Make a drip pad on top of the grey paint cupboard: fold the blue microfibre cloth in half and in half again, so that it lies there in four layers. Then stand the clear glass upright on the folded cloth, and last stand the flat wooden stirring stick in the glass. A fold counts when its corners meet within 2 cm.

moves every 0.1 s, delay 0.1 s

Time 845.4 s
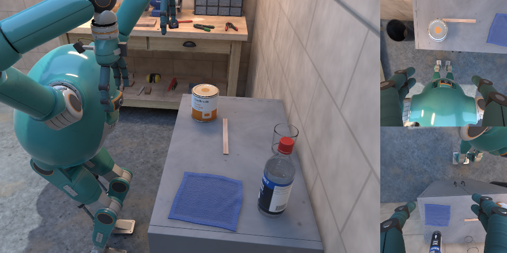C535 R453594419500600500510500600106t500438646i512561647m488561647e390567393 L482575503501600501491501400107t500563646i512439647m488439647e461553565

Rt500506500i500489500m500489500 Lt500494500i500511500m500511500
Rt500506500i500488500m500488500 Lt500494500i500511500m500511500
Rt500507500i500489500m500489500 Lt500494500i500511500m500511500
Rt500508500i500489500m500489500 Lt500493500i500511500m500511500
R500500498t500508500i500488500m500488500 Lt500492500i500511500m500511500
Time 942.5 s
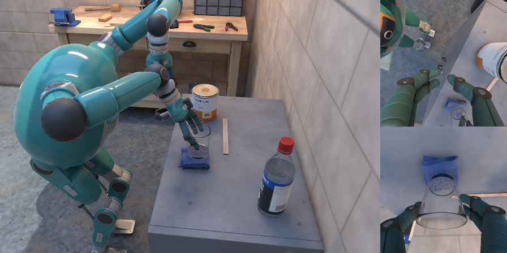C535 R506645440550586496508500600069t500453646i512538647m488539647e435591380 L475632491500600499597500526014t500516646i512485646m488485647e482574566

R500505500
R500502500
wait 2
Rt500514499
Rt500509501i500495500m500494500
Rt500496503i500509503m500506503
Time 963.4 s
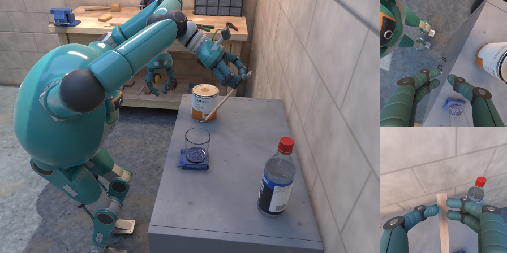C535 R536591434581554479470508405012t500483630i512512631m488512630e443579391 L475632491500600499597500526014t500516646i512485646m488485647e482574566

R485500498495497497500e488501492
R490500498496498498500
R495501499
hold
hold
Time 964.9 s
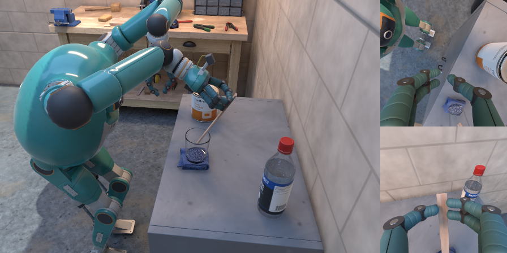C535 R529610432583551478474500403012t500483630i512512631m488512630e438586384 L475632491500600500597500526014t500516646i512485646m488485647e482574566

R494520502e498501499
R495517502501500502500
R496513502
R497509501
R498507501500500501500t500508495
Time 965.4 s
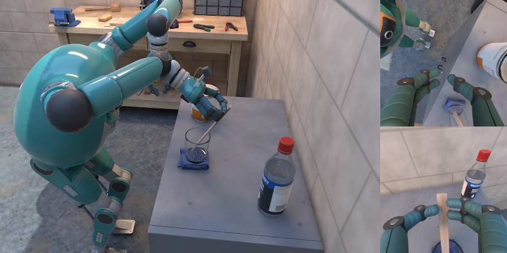C535 R527618433582553478474500403012t500483630i512512631m488512630e438587384 L475632492500600500597500526014t500516646i512485646m488485647e482574566

R499504500
hold
R500500500
hold
Rt500506496i500496498m500496498
Rt500502499i500499500m500498500
Rt500499500i500501500m500501500
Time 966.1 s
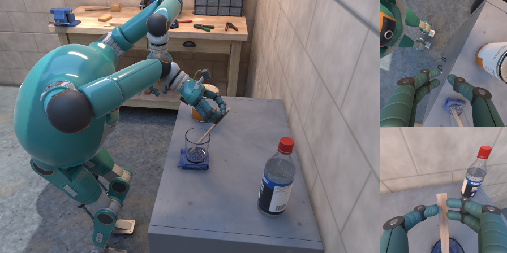C535 R526619433581554478474500403012t500484630i512512631m488512631e438587383 L475632491500600500597500526014t500516646i512485646m488485647e482574566

Rt500497500i500502500m500502500
Rt500496500i500504500m500504500
Rt500491500i500510500m500510500
Rt500485500i500517500m500517500
Rt500484506i500523510m500523510
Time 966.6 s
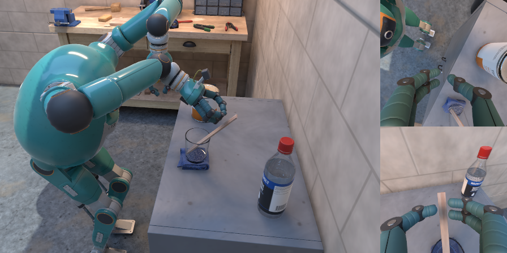C535 R526619433581554478474500403021t500479630i512517631m488517631e438587383 L475632491500600500597500526014t500516646i512485646m488485647e482574566

Rt500480514i500521514m500521514
Rt500483514i500514512m500514512
Ri500511507m500511507
hold
hold
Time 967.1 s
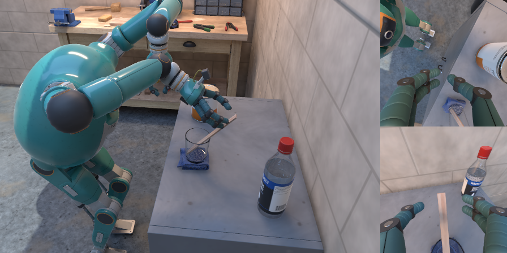C535 R526619433581554478474500403075t500453645i512544645m488544645e438587383 L475632491500600500597500526014t500516646i512485646m488485647e482574566

hold
Rt500499500
Rt500499500
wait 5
R499499500
R497498501
R492494502
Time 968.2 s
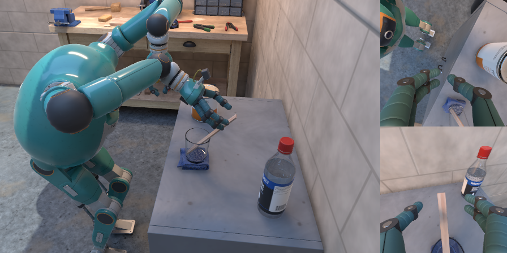C535 R526619433581554478474500403081t500451646i512548647m488548647e438587383 L475632491500600500597500526014t500516646i512485646m488485647e482574566

R487490504500500501500
R482483505501500504500
R479477505502500507500
R481473505503500510500
R483472505503500512500
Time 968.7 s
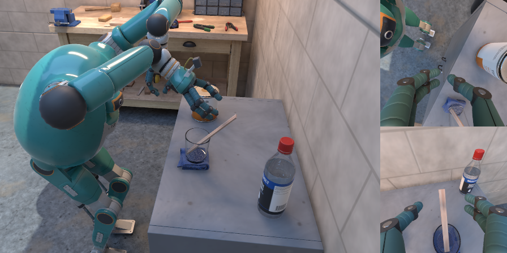C535 R517611435577560479474500403081t500451646i512548647m488548647e435584383 L475632491500600500597500526014t500516646i512485646m488485647e482574566

R487473504503500513500
R490477503503500512500
R492483503503501509500
R494488502502501506500
R497494501501500503500
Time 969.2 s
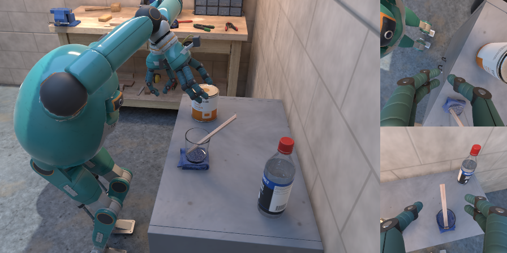C535 R511599437564575483474500403081t500451646i512548647m488548647e435579387 L475632491500600500597500526014t500516646i512485646m488485647e482574566

R500498500
hold
hold
hold
hold
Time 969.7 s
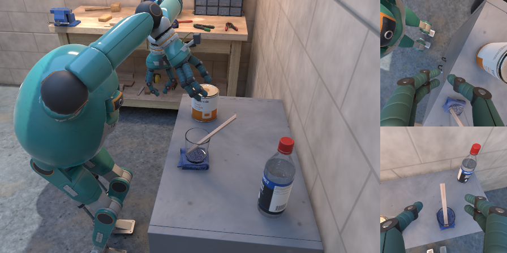C535 R510598438562576484474500403081t500451646i512548647m488548647e436578388 L475632491500600500597500526014t500516646i512485646m488485647e482574566

hold
hold
hold
hold
hold
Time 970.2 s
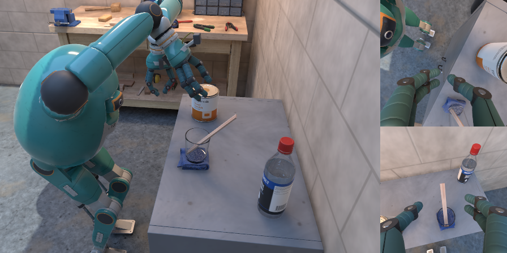C535 R510598438562576483474500403081t500451646i512548647m488548647e436578388 L475632491500600500597500526014t500516646i512485646m488485647e482574566

done
